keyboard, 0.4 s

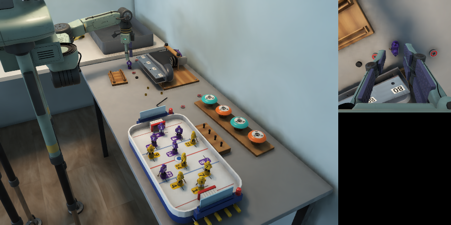R -246 760 1639, 0 100 -1, 9 1 100, 34. Base. Camera 1608, 0 59 81, 100 0 0

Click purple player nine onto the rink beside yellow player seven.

> d1 f21 w1 q2
